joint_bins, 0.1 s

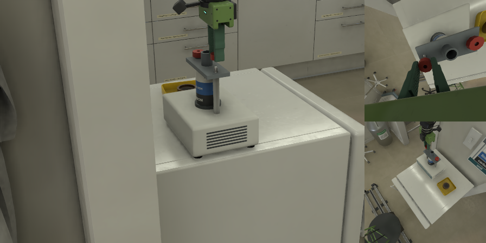R joints 2 45 75 0 60 -165, 1000 -39 216, -1 0 -100, -30 -95 0, 27. Torso joints 664. Base. Camera 1713 962 627, -47 -78 -42, -84 54 -4

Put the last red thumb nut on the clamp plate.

128 129 127 128 128 127 44 128 128 128 128
